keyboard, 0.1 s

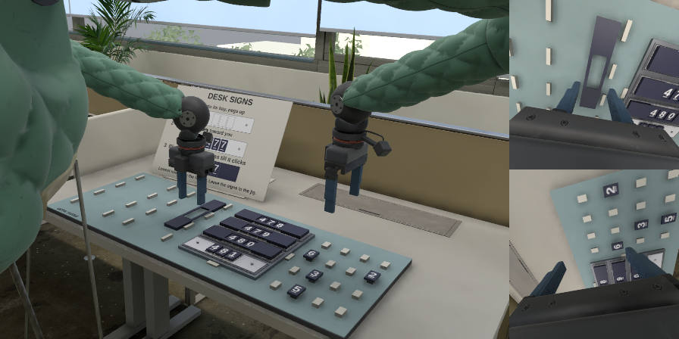R 203 414 997, 0 100 0, -58 0 -82, 110. L -141 487 1153, 0 100 0, 81 0 -58, 51. Camera 560, 1 34 94, 100 -3 0

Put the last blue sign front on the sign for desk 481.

L> f7
